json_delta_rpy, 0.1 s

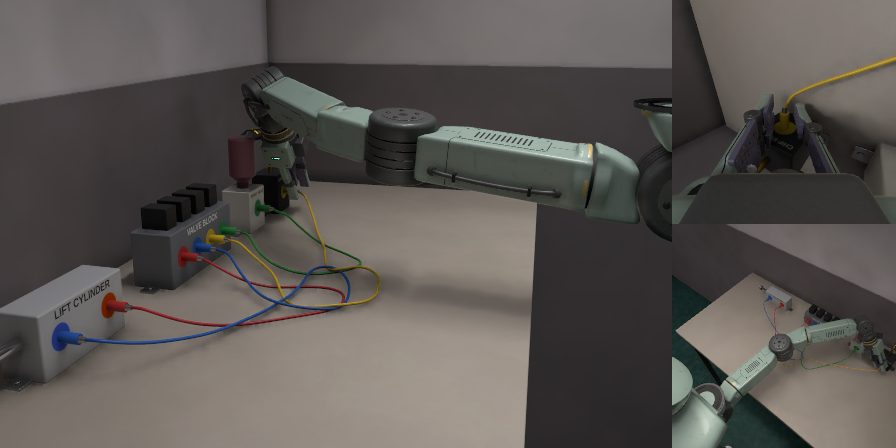R 864 -403 57, -1 -57 -82, 1 82 -57, 26. Base. Camera 408 936 380, 26 -93 -28, -96 -27 0

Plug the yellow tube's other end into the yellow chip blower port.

{"arm": {"position": {"x": -8.6, "y": 2.5, "z": 12.4}}}
